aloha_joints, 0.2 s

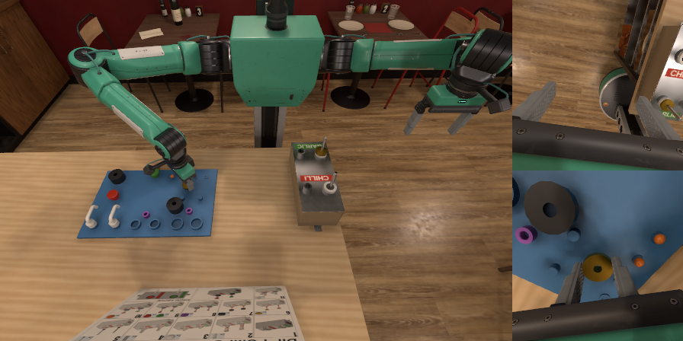R joints 111 63 -123 119 -89 73 -80, 487 -324 44, 0 0 -100, -72 -70 0, 38. L joints 118 67 -91 104 -72 111 -139, 502 400 317, 0 0 -100, 0 -100 0, 110. Torso joints 605. Base. Camera 987 -64 758, -62 -1 -79, -1 100 -1
[2.063, 1.165, -1.586, 1.821, -1.261, 1.940, -2.428, 1.00, 1.932, 1.093, -2.152, 2.084, -1.551, 1.266, -1.400, 0.35, 0.605, 0.000, 0.000, 0.000]

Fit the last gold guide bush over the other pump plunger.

[2.062, 1.165, -1.586, 1.820, -1.262, 1.939, -2.429, 1.00, 1.965, 1.032, -2.099, 2.090, -1.486, 1.313, -1.346, 0.26, 0.605, 0.000, 0.000, 0.000]
